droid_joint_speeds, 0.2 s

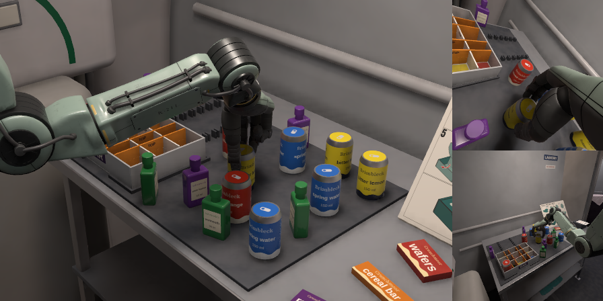R joints 45 14 92 28 -82 -49, 532 -305 946, 0 0 -100, 99 11 0, 55, tips 19 19 149, 30 93 150, 9 93 150, -13 48 79. Torso joints 790. Camera -464 -716 1556, 80 36 -49, 40 -91 -1

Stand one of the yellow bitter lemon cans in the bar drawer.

[0.00, -0.01, -0.04, 0.00, 0.04, -0.02, 0.59, 0.000, 0.011, 0.000, 0.000, -0.012, 0.000, 0.000, -0.015, 0.000, 0.000, 0.000, 0.000, 0.000]
